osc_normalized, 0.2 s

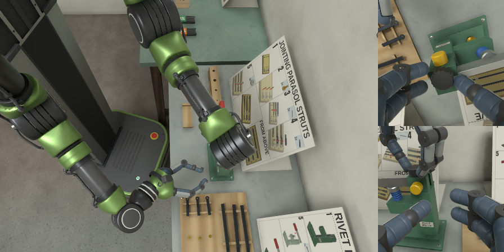R 476 -191 177, 86 49 -17, 50 -87 0, 20, tips 0 -19 145, 12 18 146, -12 18 146. L 536 -111 199, 3 -4 -100, 8 100 -3, 28, tips 0 23 145, 12 -22 146, -12 -22 146. Base. Camera 469 -384 927, -9 41 -91, 96 29 4

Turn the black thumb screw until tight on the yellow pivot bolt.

[0.000, 0.000, 0.000, 0.000, 0.000, 0.000, 0.67, 0.000, 0.000, 0.000, 0.000, 0.000, 0.000, 0.000, 0.000, 0.000, 0.000, 0.000, 0.000, -0.011, 0.013, 0.627, 0.56, 0.000, 0.000, 0.000, 0.000, 0.000, 0.000, 0.000, 0.000, 0.000, 0.000, 0.000, 0.000]
